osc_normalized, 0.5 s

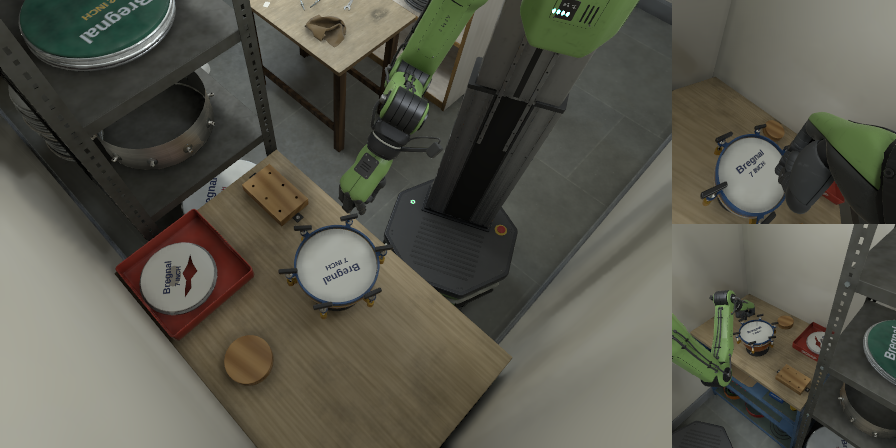R 485 -258 289, 6 -1 -100, 92 -40 6, 0, tips 21 44 80, 18 48 124, 6 43 75, -10 40 66. Base. Camera 931 -146 1116, -43 -16 -89, -35 93 0

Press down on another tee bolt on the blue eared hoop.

[-0.257, 0.106, 0.091, 0.008, 0.061, 0.033, 1.00, 0.000, 0.000, 0.000, 0.000, 0.000, 0.000, 0.000, 0.000, 0.000, 0.000, 0.000, 0.000, 0.000, 0.000, 0.000]
